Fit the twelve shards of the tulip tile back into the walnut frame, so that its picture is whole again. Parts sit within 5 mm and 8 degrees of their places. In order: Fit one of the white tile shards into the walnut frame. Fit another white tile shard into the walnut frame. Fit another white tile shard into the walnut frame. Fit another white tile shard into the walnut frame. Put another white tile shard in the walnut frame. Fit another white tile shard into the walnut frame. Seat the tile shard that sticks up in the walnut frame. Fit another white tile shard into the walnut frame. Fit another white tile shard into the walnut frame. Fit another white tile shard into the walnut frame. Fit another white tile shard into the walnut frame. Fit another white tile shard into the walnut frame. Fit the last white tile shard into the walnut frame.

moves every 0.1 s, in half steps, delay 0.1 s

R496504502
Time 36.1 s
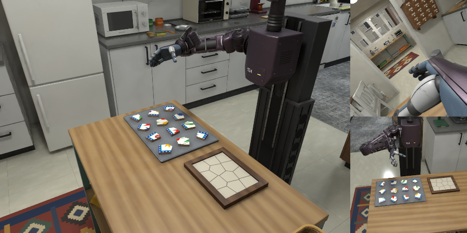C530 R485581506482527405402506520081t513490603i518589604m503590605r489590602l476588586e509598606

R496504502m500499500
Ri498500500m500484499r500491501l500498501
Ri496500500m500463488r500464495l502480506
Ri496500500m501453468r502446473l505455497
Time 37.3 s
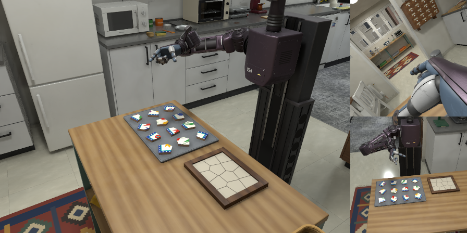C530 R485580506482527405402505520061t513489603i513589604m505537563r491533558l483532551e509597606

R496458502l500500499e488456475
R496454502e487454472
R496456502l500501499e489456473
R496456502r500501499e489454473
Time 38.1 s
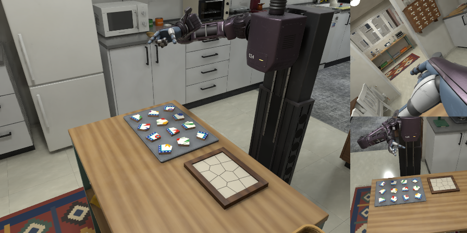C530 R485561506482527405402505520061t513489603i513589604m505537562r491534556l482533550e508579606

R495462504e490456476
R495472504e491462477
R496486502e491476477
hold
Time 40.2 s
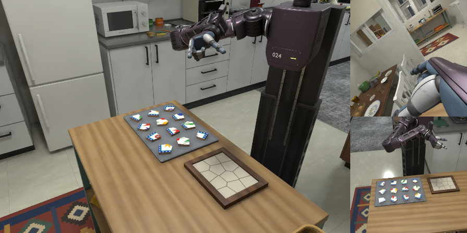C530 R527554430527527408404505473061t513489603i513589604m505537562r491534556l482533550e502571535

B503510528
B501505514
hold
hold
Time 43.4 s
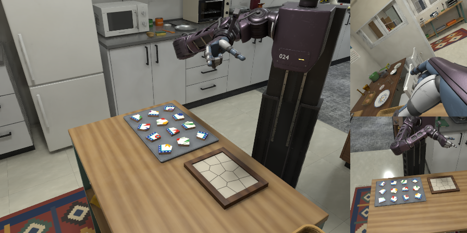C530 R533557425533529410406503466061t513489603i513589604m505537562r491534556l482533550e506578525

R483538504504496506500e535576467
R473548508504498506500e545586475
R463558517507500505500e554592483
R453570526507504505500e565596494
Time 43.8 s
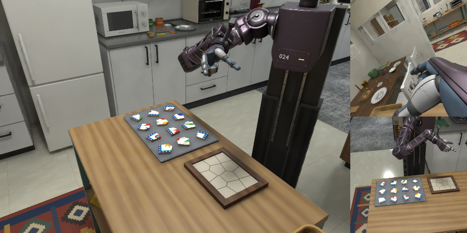C530 R528566426534534412407501464061t513489603i513589604m505537562r491534556l482533550e513594527

R441584539511508505500e573596506
R431598552515512506500e582592516
R426612569519516506500e590586528
R426626586524520505500e596578539
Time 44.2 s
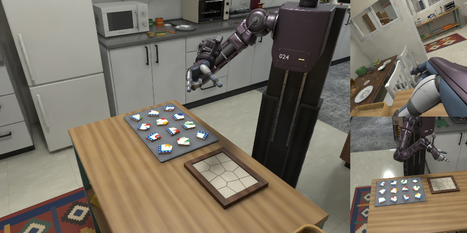C530 R516584436526543414404500471061t513489603i513589604m505537562r491534556l482533550e528611535

R427634604528520505500e599564549
R433636622534520507500e601552554
R440636637538520507500e601538559
R453628647538520507500e597526559
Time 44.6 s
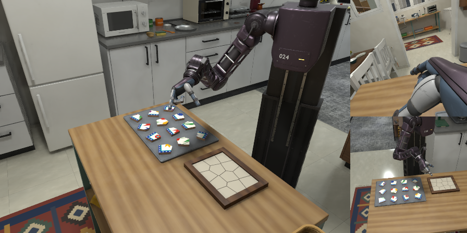C530 R501614464511564424401501486061t513489603i513589604m505537562r491534556l482533550e548621549

R465616650539518505500e591516557
R475600645539516505500e581508550
R484584634538514502500e573500543
R492566615532510502500e562496534
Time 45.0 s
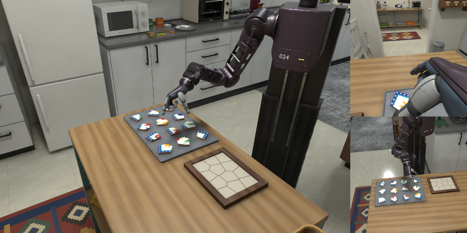C530 R497633492502581442400500497061t513489603i513589604m505537562r491534556l482533550e563622562

R496550595525506502500e550496527
R496534568519504501500e536498517
R498518538511502500500e524500505
hold
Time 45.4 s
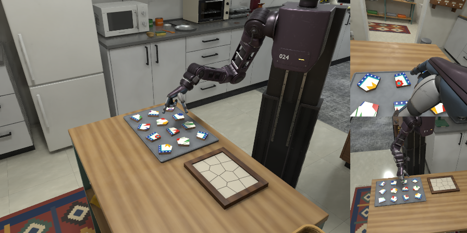C530 R497638505500587451400500500061t513489603i513589604m505537562r491534556l482533550e570620567

R497506501
hold
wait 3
R496504500
R494506500
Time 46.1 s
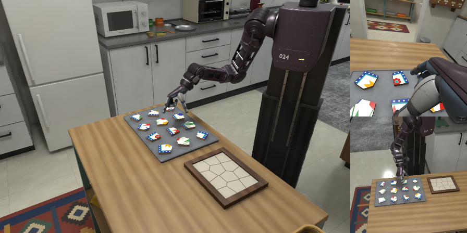C530 R497639505500587451400500500061t513489603i513589604m505537562r491534556l482533550e570620567

R493508501
hold
hold
hold
R496512500502494501500t500510501i500490501
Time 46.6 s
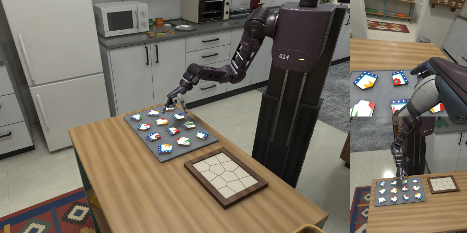C530 R496639505500587451400500500061t513489603i513589604m505537562r491534556l482533550e570620567

R494518500502486501500t500504501i500496501
R491528501501478498500t500518503i500483503m500500498r500500498l500500499
R490534503499470497500t500505500i500495500m501500500r500500499l500500501
R488540502500466500500t500503500m500500501r500500501l500500501
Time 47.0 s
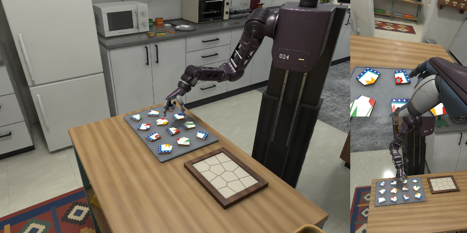C530 R495644505508587452401500483040t513503606i513575606m505537562r492534555l482533550e566617572

R487540501500464500500t500498499m500500501r500500501
R487540501500462500500t500506500i500494500l500500499
R488540502500462500500t500500499i500501500l501500500
R488540502500466500500
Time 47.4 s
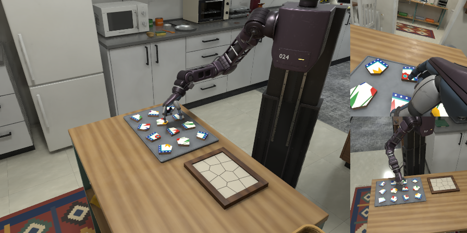C530 R494650505518588455408500461038t513504605i513573606m505537563r492534556l482533550e557610577

R488538502500468500500
R488530502501474498500
R491522501501482498500
R496514500500490500500
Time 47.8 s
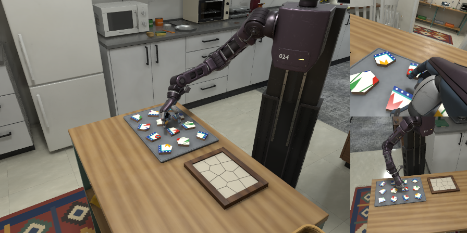C530 R493656505527588460417500445043t513501604i513577605m505537563r492534556l483533550e550607577

hold
R497506503
hold
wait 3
R497508501
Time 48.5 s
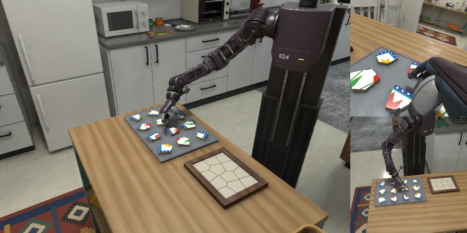C530 R493656505527588460417500444043t513501604i513577605m505537563r492534556l483533550e549607577

R497514501
R497516501499500497500
R498516499
R497518501
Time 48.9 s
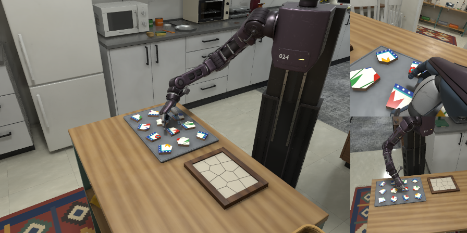C530 R493658505527587460417500444043t513501604i513577605m505537563r492534556l483533550e550608576

R497518501
R497518501
R496518500
R495518502
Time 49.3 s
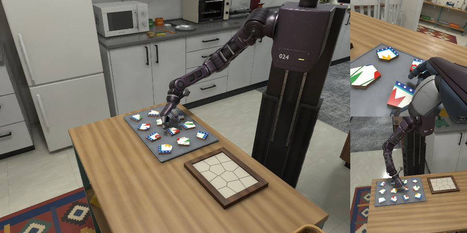C530 R493660505527587459417500444043t513501604i513577605m505537563r492534556l483533550e550609575

R497518503
R497518503
R497520503
R495520502
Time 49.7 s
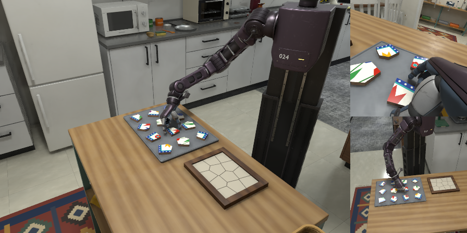C530 R493663505528587459417500444043t513501604i513577605m505537563r492534556l483533550e550610574

R496518500
R496516500
R497506503
Rt499501501i499501500
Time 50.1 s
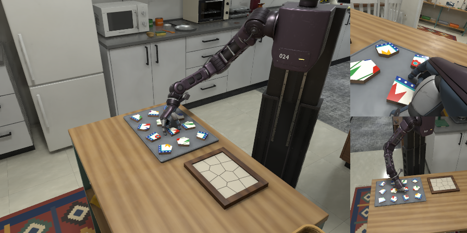C530 R493664505528587460417500444044t513501604i513577605m505537563r492534556l483533550e550610574

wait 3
R496506500
Ri500498500
Rt500507500i501492500m500500498r500500498l500500499
Rt500513500i501487500m500500497l500500498
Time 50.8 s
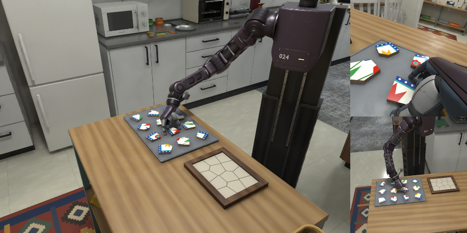C530 R493664505528587460417500444043t513501605i512577605m505537562r492534556l483533550e550610574

R497504503i501488500r500500497
R497502503t500512499i500490499m500500497l501500498
R496488500t500511499i500491499m500500497r500500498l501500498
R497472492i500491499r500500498
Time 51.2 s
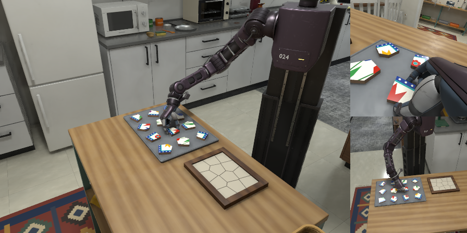C530 R493663505528587460417500444026t513512605i513565605m505537559r492534553l483533548e550609574

R502468464t501509499i501491499m500500497r500500498l500500498
R510472428t501510498i501490498r500500498l500500498
R519480395500498500500i501489498m500500498r500500498
R526488379m500500498r500500498l500500498
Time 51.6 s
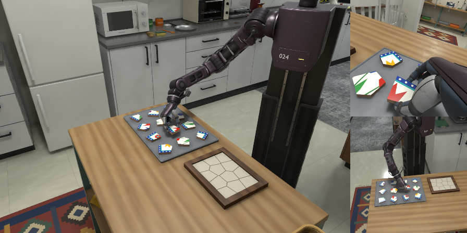C530 R496656492528587460417500444025t513513604i513564605m505537555r492533550l482533545e548611571

R537492372500498500500
R543494373498498499500
R550498376498496499500t500511499i501490499m500501498r500501499l500501499
R555500380
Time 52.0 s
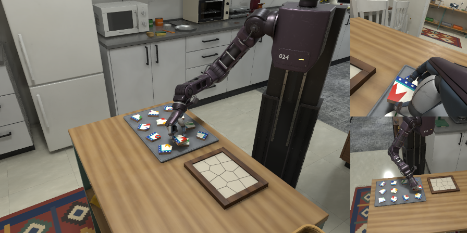C530 R504654467528587460418500443025t513513604i512564605m505537554r492533549l482533544e548619554

R562504380500498500500
R566506385500498500500
R570508392r500501499l500501499
R564510407499498502500
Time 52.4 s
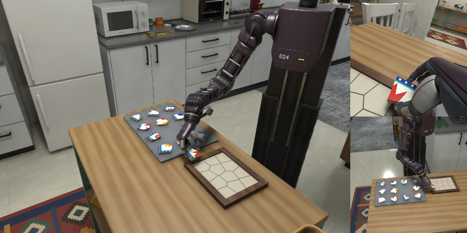C530 R516655446529587460419500442025t512513605i512564606m505538552r492534548l482534543e554626535

R551512428499498502500
R537514450500498500500e519504454
R519512475r499501499e506502474
R505508493
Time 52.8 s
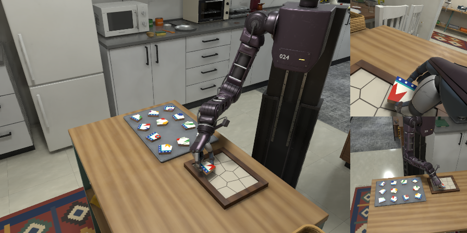C530 R526656432529587461419500441025t512513605i512564606m505538552r492535547l482535542e556627527

hold
hold
hold
hold
hold
